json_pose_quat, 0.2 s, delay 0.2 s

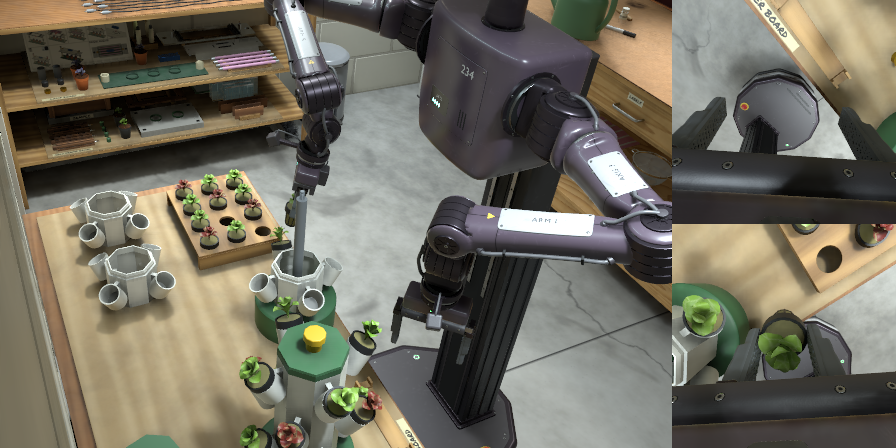R 377 -158 185, 20 -6 -98, -49 -87 -5, 43. L 324 305 188, 0 0 -100, 69 -72 0, 110. Base. Camera 926 982 1138, -39 -68 -62, -89 44 8
{"right": {"position": [0.377, -0.158, 0.185], "rotation": [0.002, 0.962, -0.253, 0.102], "gripper": 0.043}, "left": {"position": [0.324, 0.305, 0.188], "rotation": [0.000, 0.928, 0.374, 0.000], "gripper": 0.110}, "base": [0.000, 0.000, 0.000]}

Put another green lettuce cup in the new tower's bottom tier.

{"right": {"position": [0.345, -0.077, 0.201], "rotation": [0.000, 0.975, -0.131, 0.182], "gripper": 0.037}, "left": {"rotation": [0.001, 0.928, 0.374, 0.000]}}
